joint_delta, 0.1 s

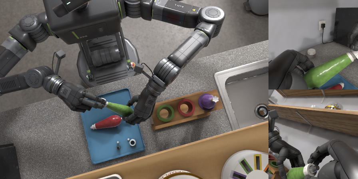R joints 108 51 -70 130 -134 39 -105, 449 -10 1182, 44 67 -59, 54 33 78, 22, tips 15 27 125, 23 63 125, 7 64 126, -10 43 56, -22 42 51. L joints 116 54 -84 110 100 -44 51, 500 69 1110, -3 -65 -76, -92 32 -23, 30, tips 9 -27 123, 20 -72 125, 4 -71 126, -12 -65 121, -28 -69 109. Torso joints 199. Base. Camera 563 91 1913, -17 4 -99, 26 97 -1

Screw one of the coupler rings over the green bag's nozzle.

R509418541532474786793485t502514497i499492498m500494498r500499500l500500500 L498500500501500502499485t508466486i500521494m500511497r501504499l500500500 T501 B500500500
